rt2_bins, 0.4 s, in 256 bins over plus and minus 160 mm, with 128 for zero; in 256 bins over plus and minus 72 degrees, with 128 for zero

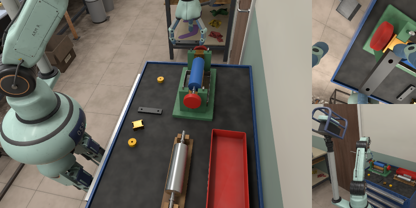R 567 232 1115, 0 0 -100, -17 -99 0, 104, tips 0 -66 147, 50 27 146, -51 27 146. Base. Camera 542 -523 1572, -13 67 -74, 99 6 -12

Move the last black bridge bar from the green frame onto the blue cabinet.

0 57 157 96 127 128 128 95 128 128 128 128 128 128 128 128 128 128 128 128
